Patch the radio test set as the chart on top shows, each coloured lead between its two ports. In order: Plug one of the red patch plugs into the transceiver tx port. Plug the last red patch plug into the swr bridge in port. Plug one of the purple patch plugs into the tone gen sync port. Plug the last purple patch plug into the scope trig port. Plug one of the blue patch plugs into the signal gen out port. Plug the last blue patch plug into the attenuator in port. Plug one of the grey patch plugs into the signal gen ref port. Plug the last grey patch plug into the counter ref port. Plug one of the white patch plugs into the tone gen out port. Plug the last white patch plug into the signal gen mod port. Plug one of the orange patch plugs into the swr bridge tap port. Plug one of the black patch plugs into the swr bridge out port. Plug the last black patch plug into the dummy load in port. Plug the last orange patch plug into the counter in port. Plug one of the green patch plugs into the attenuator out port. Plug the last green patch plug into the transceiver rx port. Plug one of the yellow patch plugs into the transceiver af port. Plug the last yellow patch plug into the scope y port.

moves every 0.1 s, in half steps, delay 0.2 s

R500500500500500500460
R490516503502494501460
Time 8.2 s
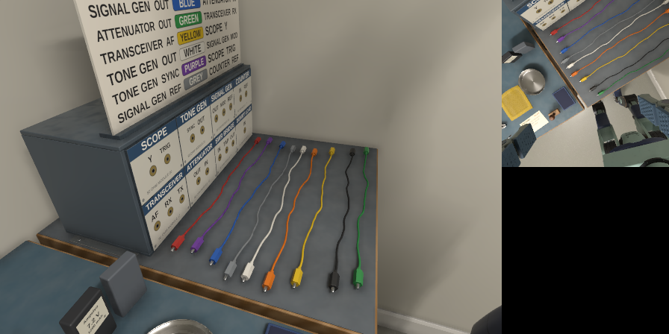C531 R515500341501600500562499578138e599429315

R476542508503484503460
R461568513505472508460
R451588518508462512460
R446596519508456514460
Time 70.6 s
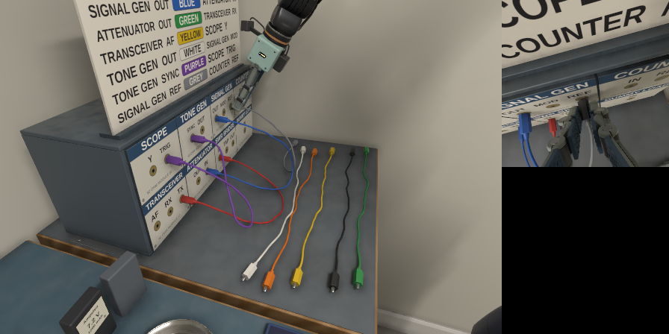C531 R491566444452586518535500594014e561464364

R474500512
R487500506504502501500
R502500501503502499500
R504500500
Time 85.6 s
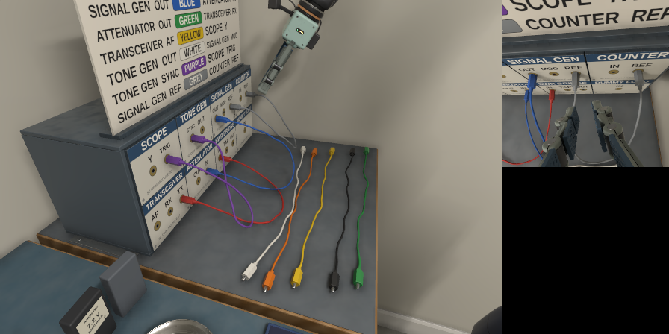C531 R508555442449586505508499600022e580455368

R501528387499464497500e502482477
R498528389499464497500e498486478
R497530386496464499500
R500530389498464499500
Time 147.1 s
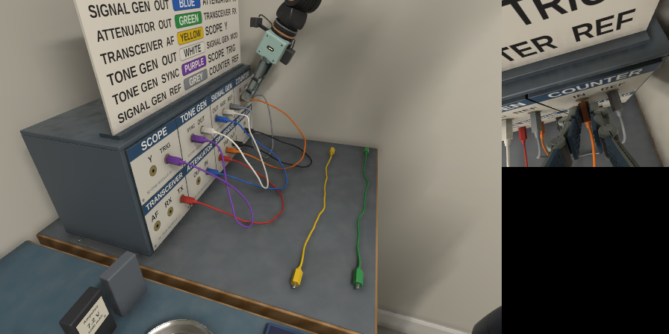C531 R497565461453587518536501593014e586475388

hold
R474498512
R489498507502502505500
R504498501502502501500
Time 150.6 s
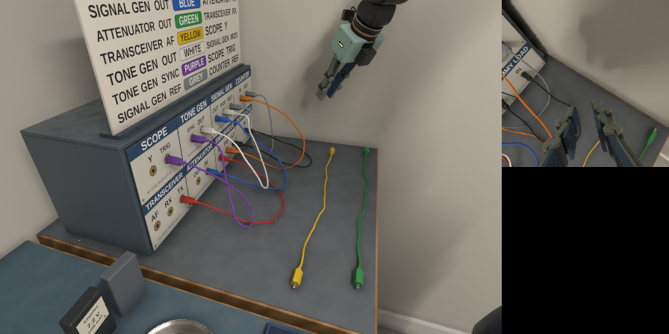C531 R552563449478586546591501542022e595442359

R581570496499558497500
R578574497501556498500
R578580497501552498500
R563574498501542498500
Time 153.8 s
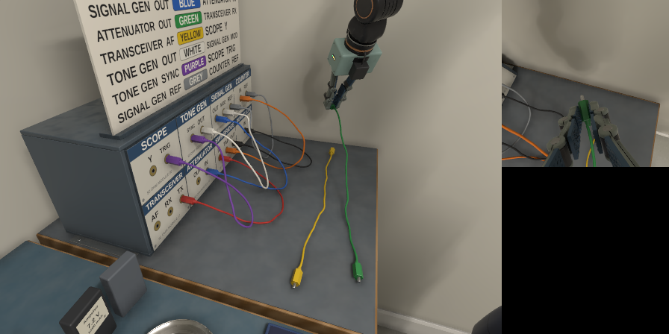C531 R552567446489587549597499522014e579444353

R427450420500458500500
R429462416497460501500
R429478410497462501500
R432494407499464502500
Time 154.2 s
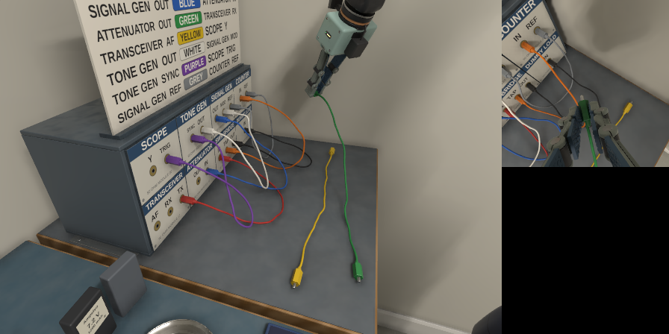C531 R536553431474586543585499553014e590436344

R434512401498466499500
R438526403498470499500
R444542405498472499500
R447552406499474502500
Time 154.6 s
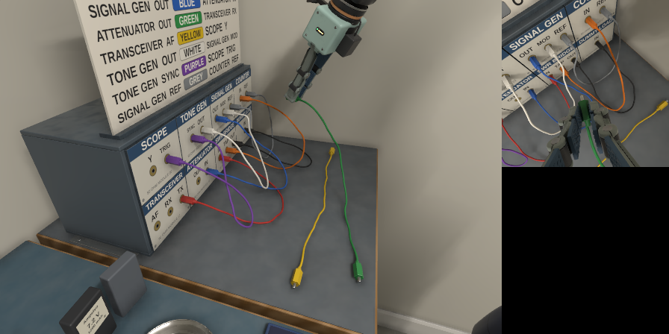C531 R522551411464587534568499574014e594433338

R447560412499476502500
R442568419500478500500
R442580444498482499500
R441594470498484499500
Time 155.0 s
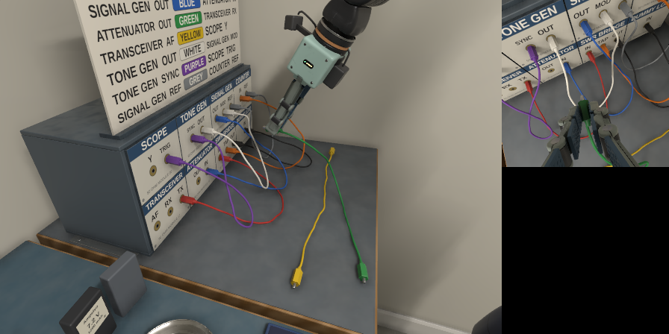C531 R510562390457587526552500586014e588435339

R435596497499486502500
R429590519499488502500
R423574536500492500500
R423556548502494501500
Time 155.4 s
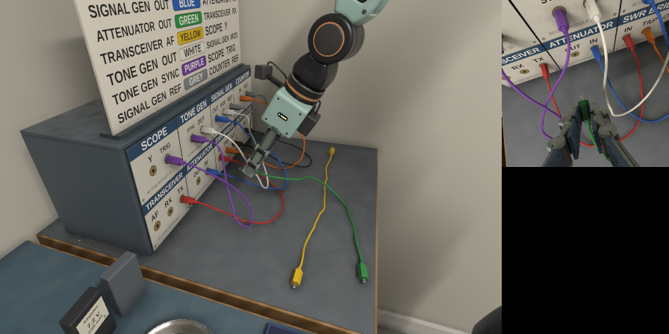C531 R497581382455587520541500591014e572445348

R434532546
R451514541
R476500525
hold
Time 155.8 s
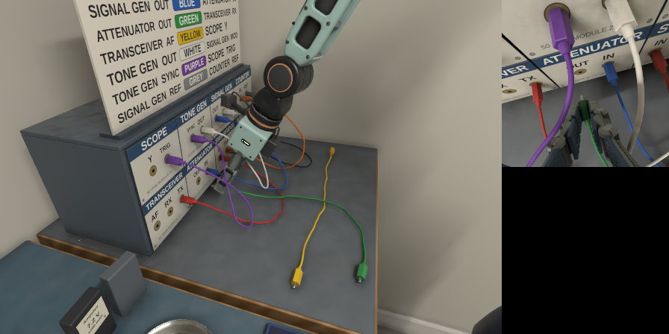C531 R481594390454587517536500593014e560460358

R501498503
hold
hold
hold
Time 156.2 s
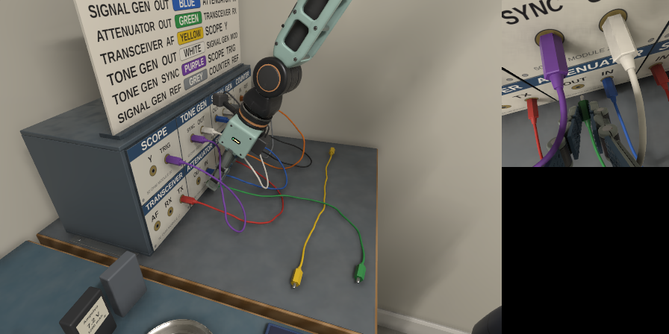C531 R478594393454587518536500593014e558462359

hold
hold
R494496500499498502500
R487494501500498504500
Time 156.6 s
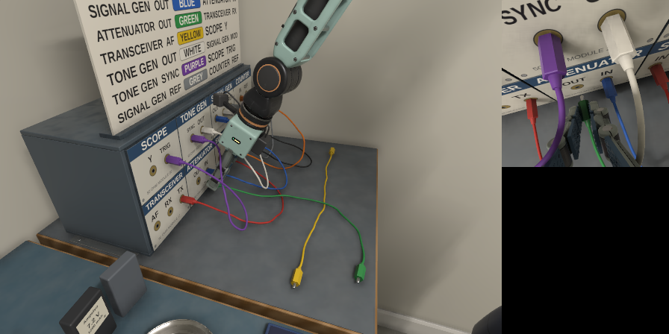C531 R478594393454587518536500593014e558462359

R484496503
R483500505
R481500506
R480500508
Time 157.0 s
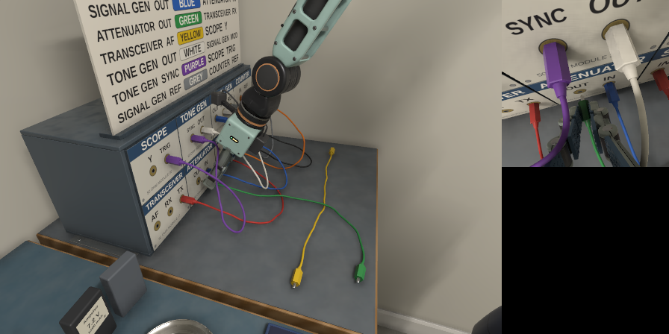C531 R476593394452586518535500594014e559463360

R475498510501498503500
R472498511504498508500
R468498512
R470496512504500508500
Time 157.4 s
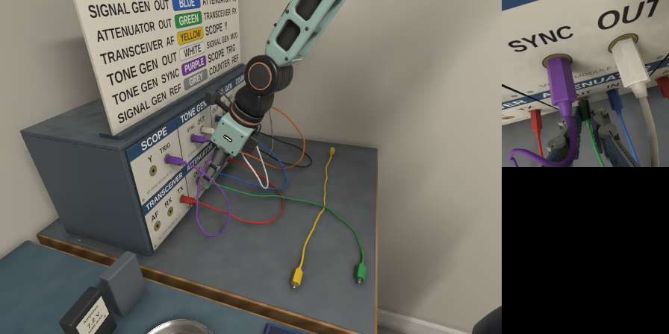C531 R473593395452586517535500594014e557464360

hold
R472496511
R487498506500500504500
R500498500500500500500
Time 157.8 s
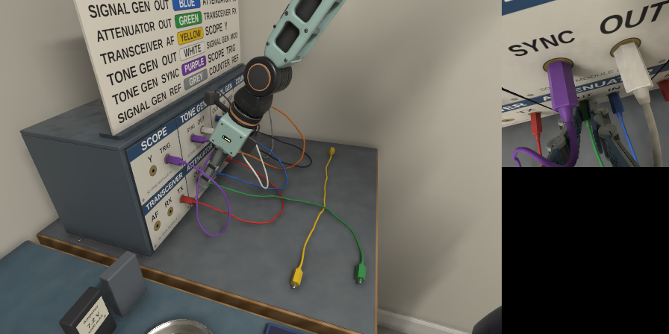C531 R472593395452586518535500594014e557465360

R503500499
R503500499
hold
hold
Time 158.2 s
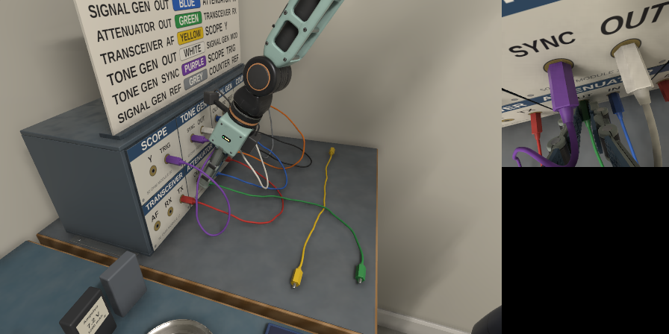C531 R472593395452586518535500594014e557464360

hold
hold
R503500499500500500510
R503500499500500500508
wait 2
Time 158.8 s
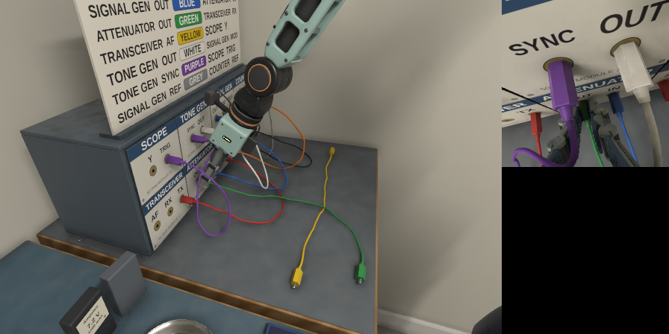C531 R472593395451585518535500594014e557464360

R505494498
R522476491
R544454484
R567434476
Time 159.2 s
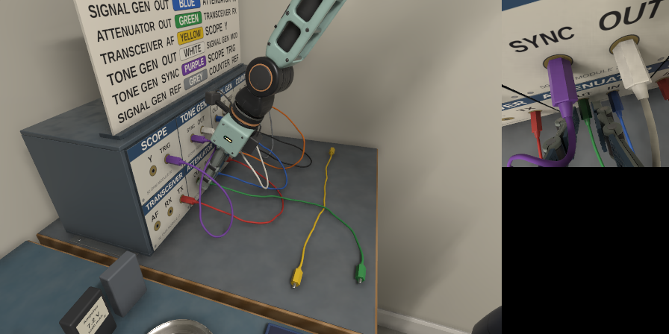C531 R473593395451586518535500594022e558464360

R580428468498494499500
R587442462499480497500
R590458459499466497500
R588478452499456497500
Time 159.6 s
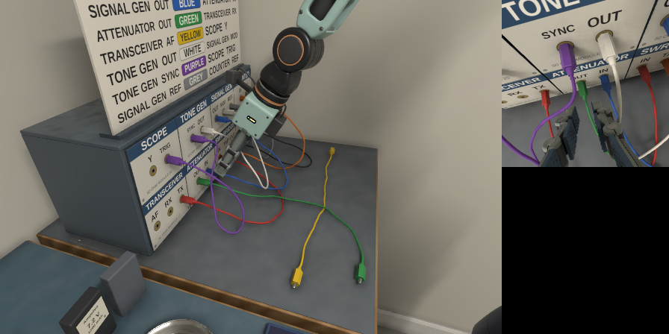C531 R486580389451585517533500594022e571451357

R587492445498450499500e617500552
R584504439496446499500e610514553
R583510437496442499500e607528557
R581516436498440499500e597538555
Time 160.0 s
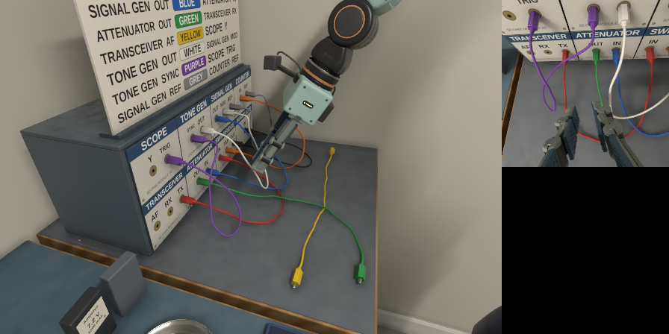C531 R505574379449586503505499600022e595445364

R577520437498440499500e585542548
R572524437498442499500e570544543
R572528437498442499500
R572530437498444499500
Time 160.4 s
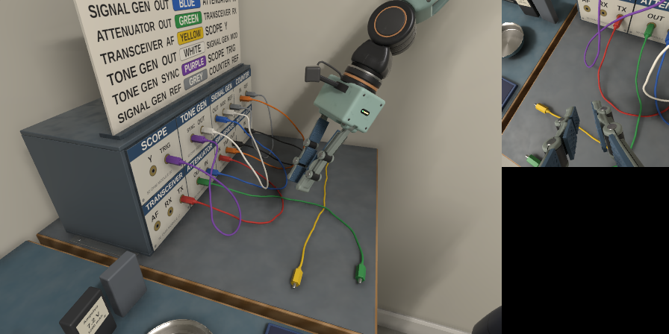C531 R523576366453586481463500593022e616451374

R572532433499444497500
R571540428499444497500
R564550430501448498500
R534552449500458500500
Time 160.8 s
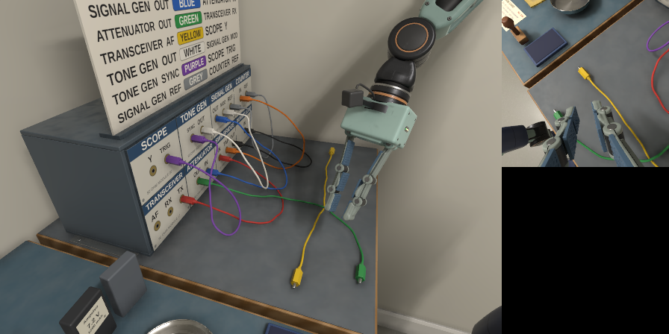C531 R539583352465586463427500569022e625460381

R498546476500468500500
R482532496501482498500
hold
hold
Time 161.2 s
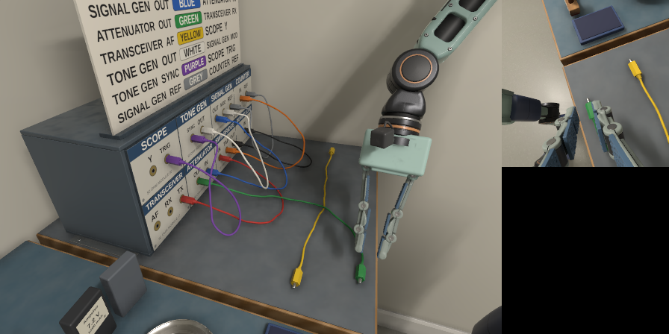C531 R546593341478586454409499542022e620468388

R500498500500500500500
hold
R498506499
R499526497500498500500
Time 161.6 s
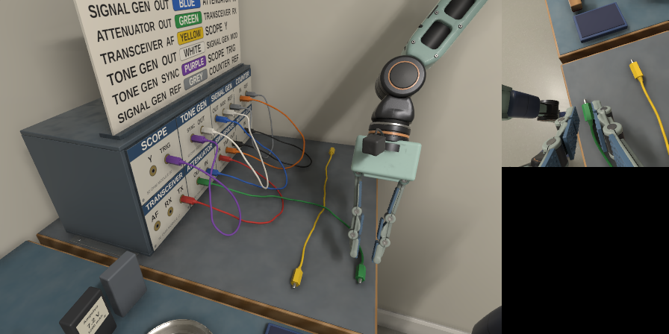C531 R545595341480587454408500539022e617470389

R496544499
R496544500
R499532502500500500478
R502516501
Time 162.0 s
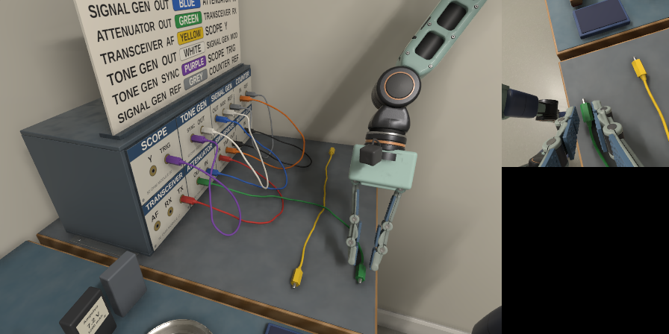C531 R545600341481586453408500538022e613474392

R502508501
hold
hold
hold
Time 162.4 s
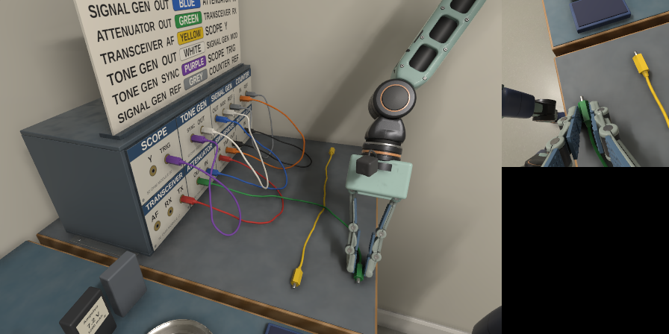C531 R544604341480586453408500538015e612476393

R500502500501502498500
R489478502501506498500
R470454506501516498500
R450446507500532500500
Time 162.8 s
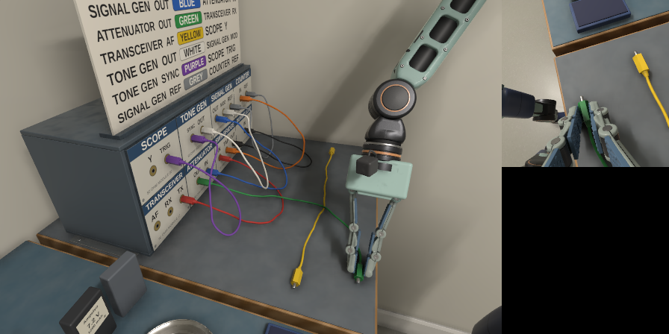C531 R544604341480586453408500539014e612476393

R437452509500548500500
R433458509500554500500
R429462508501556503500
R429466508501556503500
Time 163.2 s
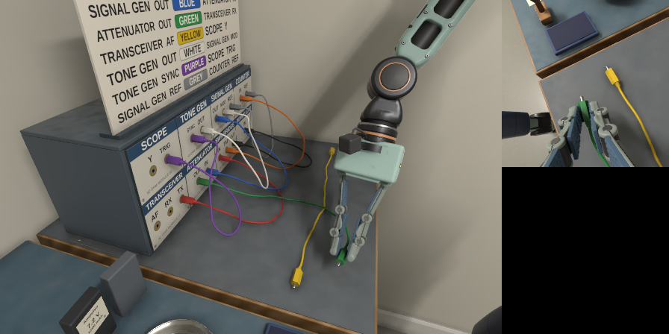C531 R535594343472587459419501558014e610466387

R431468509500556500500
R427470507500556500500
R424476508502554501500
R419484511502552501500
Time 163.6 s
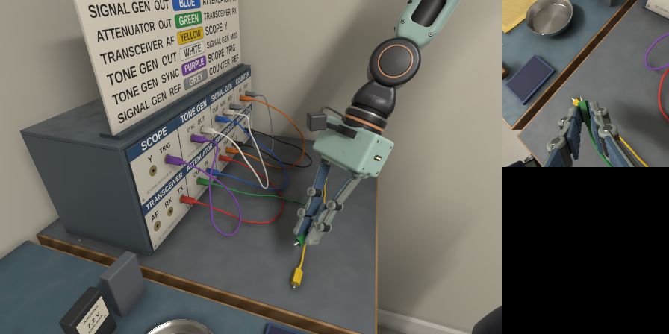C531 R519586344457587474450501587014e598453374

R412492514501552503500
R404504518501552503500e401496417
R401516521502552501500e396514419
R399528527503546499500
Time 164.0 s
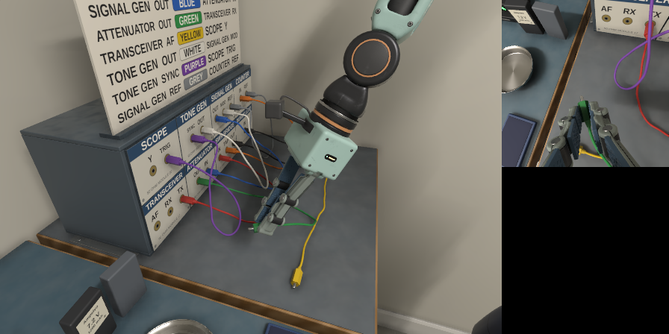C531 R501583346451587493488501599014e580446356

R396536534502540501500
R410536548502532501500
R428534563502524501500
R453524559502512501500
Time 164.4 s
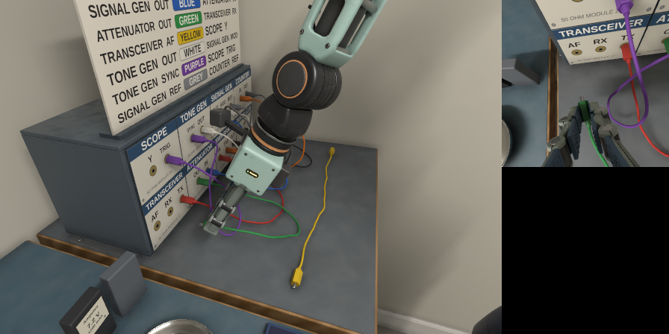C531 R479588352452587511524501597014e558451340

R471514549500506500500
R490506528
hold
hold
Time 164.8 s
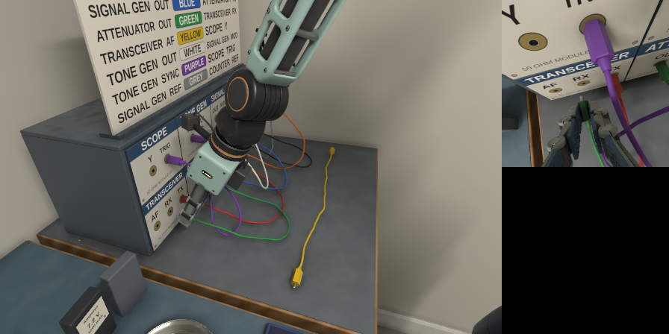C531 R467593364453587517535500593014e547460336

hold
hold
hold
hold
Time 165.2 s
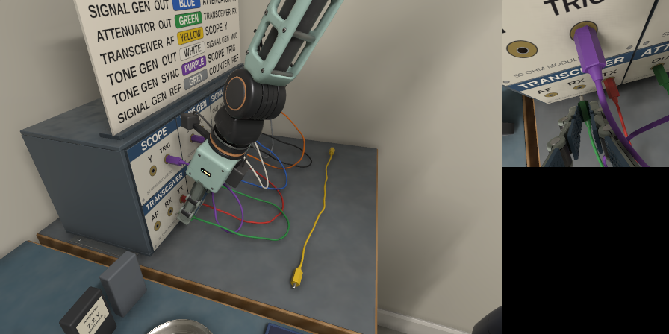C531 R467594365453587517536500593014e547460337

hold
hold
R493498502501502503500
R488498504503504503500
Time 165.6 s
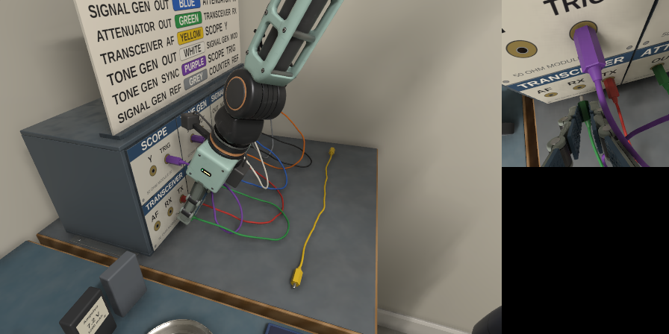C531 R467594365454587517535500593014e547460337

R485498505
R483500505500502500500
R483500505
R480500508
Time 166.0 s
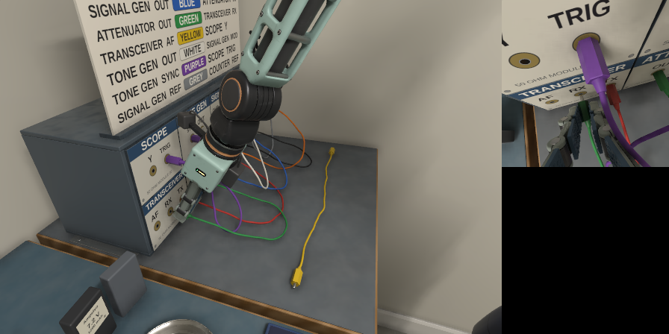C531 R465593366453586519537500593014e546461335

R476498508502500505500
R471496510
R468496512504500508500
R470494512
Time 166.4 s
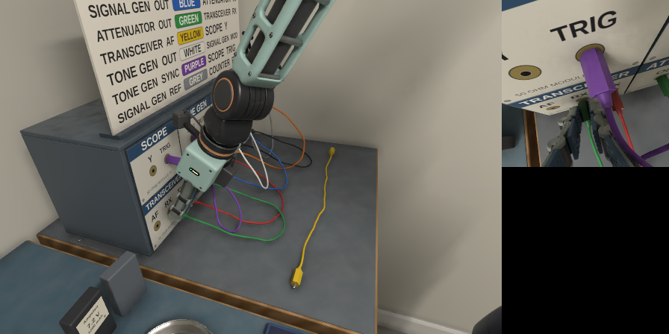C531 R462594367453586520538500593014e544463334

hold
R472496511
R487496506502500505500
R500498500501500503500
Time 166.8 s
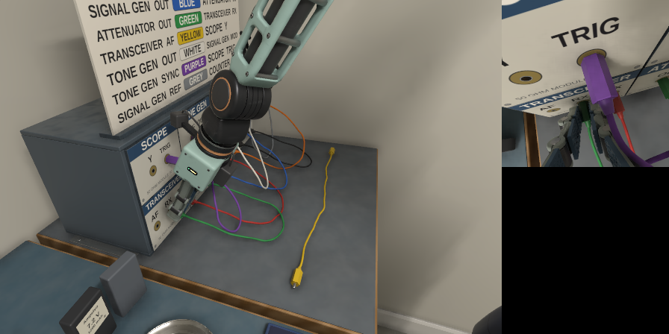C531 R462594367453586519538500593014e543463333

R503498499500500500500
R503498499
hold
hold
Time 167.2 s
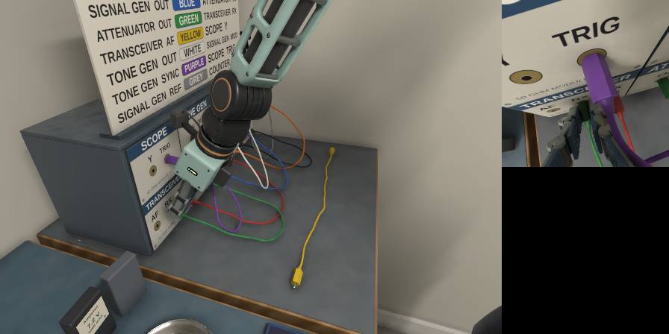C531 R462594367453586519538500593014e544462334

R503500499500500500510
R503500499500500500508
hold
hold
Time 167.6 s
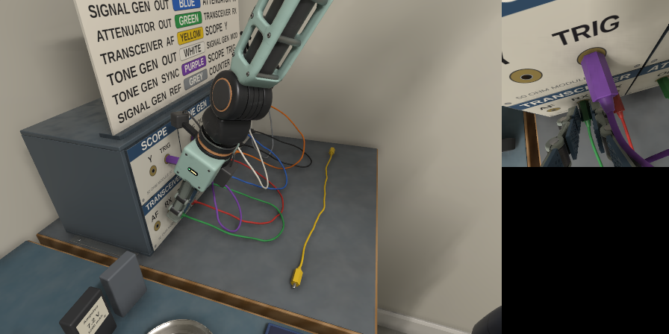C531 R462594367453586519538500593022e544462334

R512488496
R530468488
R553446479
R572432471
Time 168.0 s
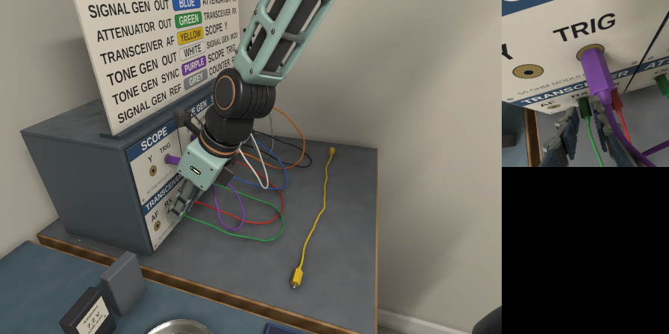C531 R464592366453586520538500593022e545461333

R586422468501506498500
R590422469501516498500
R593432485498526499500
R598446513498530499500
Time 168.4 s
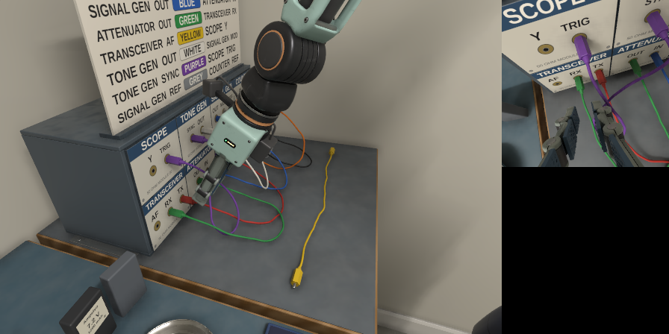C531 R480576361453586522541499591022e558447328

R599460539498534499500
R599472556498536499500
R594484569499538497500
R592492581501540498500
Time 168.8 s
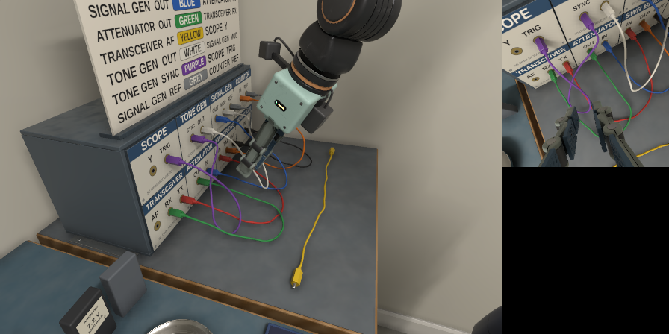C531 R501565365459586531560500580022e573436313

R586496585501540498500
R584500591501542498500
R578504590501542498500
R575504592501542498500e458520504
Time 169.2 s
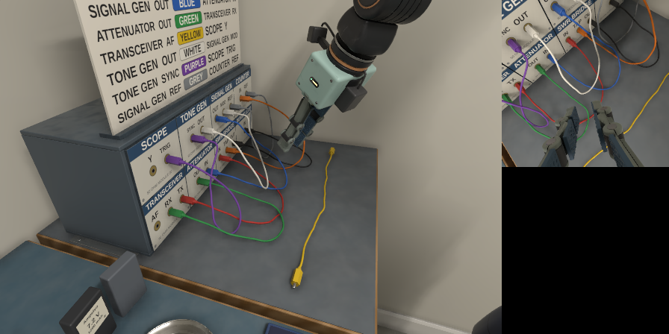C531 R520563382470586541581500559022e577434310

R576506594501542498500e451524512
R572508593500540500500e449528524
R570514594500540500500e445534533
R568518598503540499500
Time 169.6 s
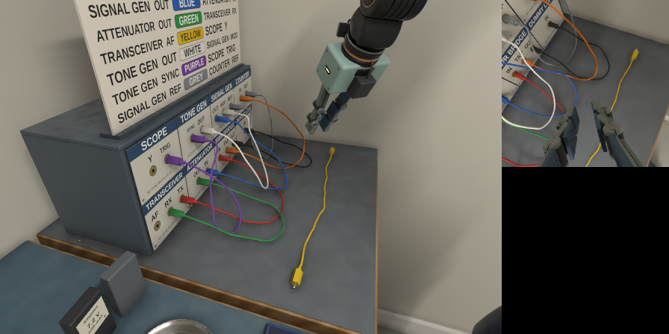C531 R537564402484587548595500531022e570438312

R565524596503540499500
R561530595500538500500
R555542595500536500500
R546554596502536501500
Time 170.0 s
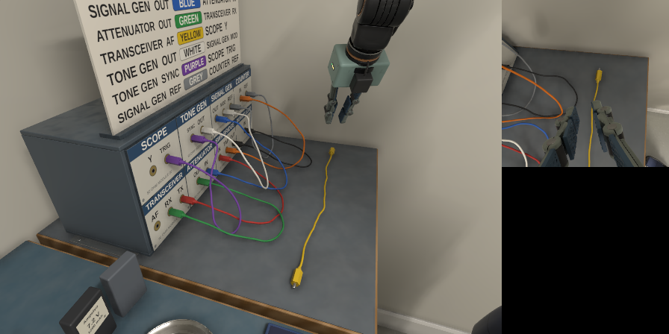C531 R551568423499587550600500502022e558447322

R526566584502532501500
R507580569502528501500
R492582550502524501500e441612538
R483566528502516501500e456590516
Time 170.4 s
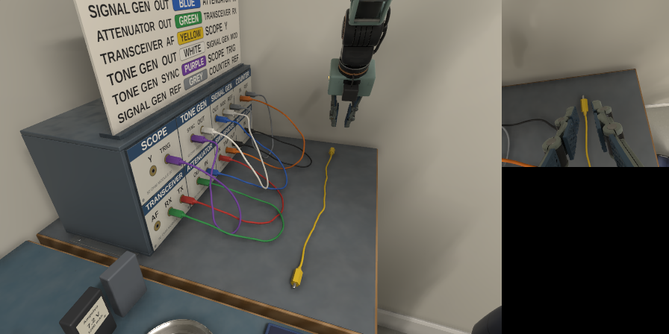C531 R560582443512587548597500476022e545464338

R483542513502510501500e475556506
R490516503
hold
hold
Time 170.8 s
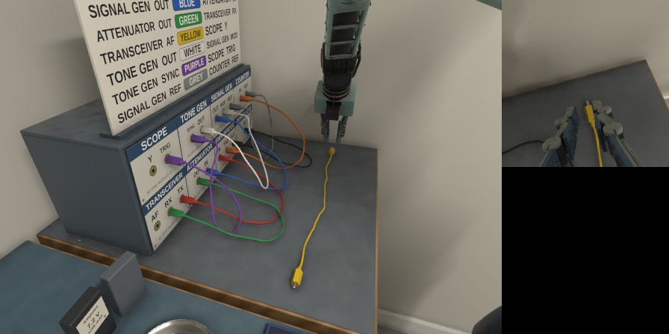C531 R558594449518587547593500464022e535484344

hold
hold
R503528499
R505556498498498499500
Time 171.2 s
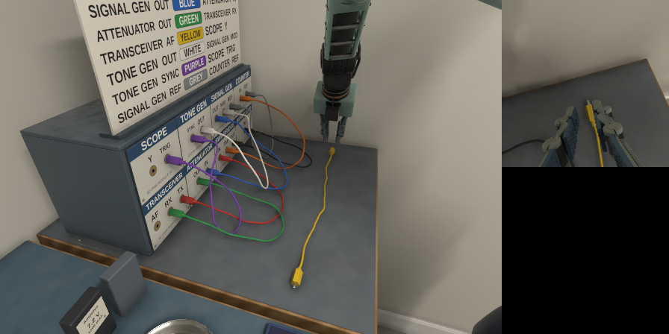C531 R557594448518586547593500465022e535484344

R503558499
R500542500500500500477
R499522497
R501508498
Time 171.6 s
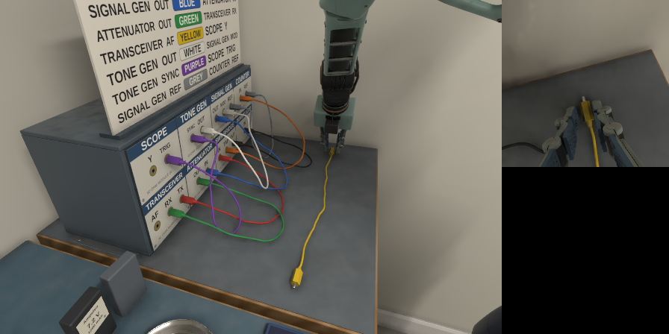C531 R558604448518587547594500465022e535487347

hold
hold
hold
R497502501
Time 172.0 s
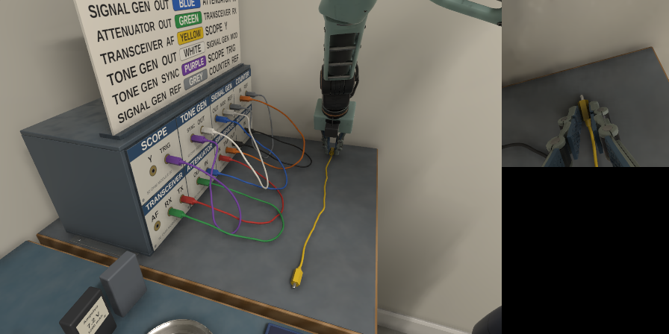C531 R558605448518586547594500465015e535489348

R496476499498496499500
R494440498500492500500
R498406495499484502500
R493390489497474501500e545398476
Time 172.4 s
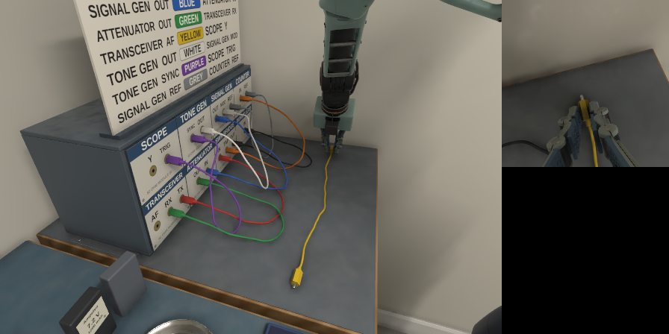C531 R558602448517587547594499467014e535487347

R483392477498468499500
R470398461501464498500
R461412445501464498500
R452424433500464500500
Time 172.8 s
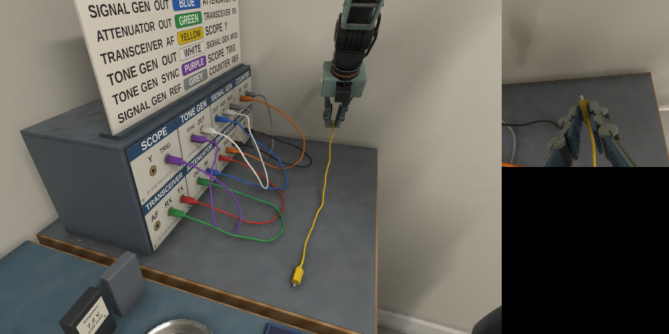C531 R555579444506587549599500487014e544466342

R444434422498462499500
R443444417498462499500
R438452413498460499500
R437458415500462500500e553460443
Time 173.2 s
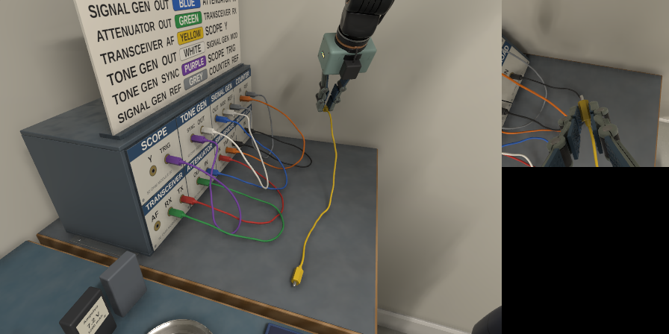C531 R544562429492587549599500516014e557448328

R436464413500462500500e549468448
R435472410498464499500
R435480410498464499500
R432488407498464499500
